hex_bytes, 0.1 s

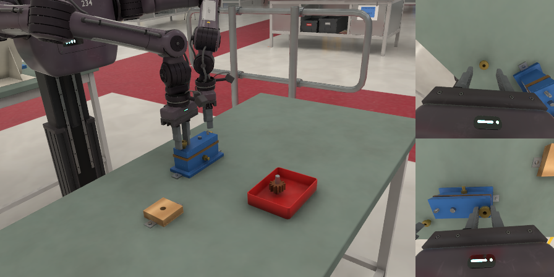R -103 456 968, 0 100 0, -58 0 -82, 26. L -30 489 1203, 0 100 0, 19 0 -98, 54. Base. Camera 552, -3 42 91, 100 6 0

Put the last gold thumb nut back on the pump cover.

800800800801801A98FFF800800800800800800829800800800
